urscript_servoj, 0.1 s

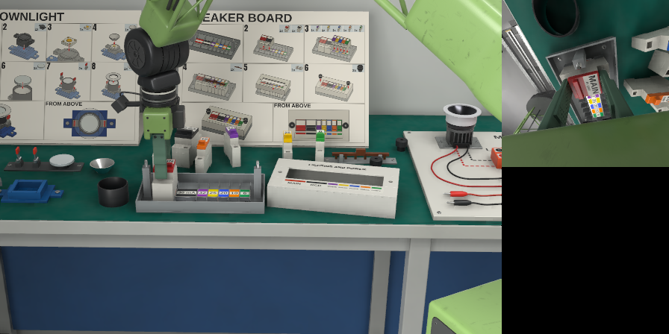R joints -16 57 88 0 35 -45, 932 256 53, 0 0 -100, 88 -48 0, 47. Torso joints 736. Base. Camera -427 755 744, 81 -41 -43, -45 -89 0
servoj([-0.2856, 1.0002, 1.5276, -0.0018, 0.6151, -0.7878])
rq_move(139)
set_torso([0.736])
set_base([0.000, 0.000, 0.0000])

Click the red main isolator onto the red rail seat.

servoj([-0.2837, 1.0009, 1.5274, 0.0097, 0.6147, -0.7988])
rq_move(119)
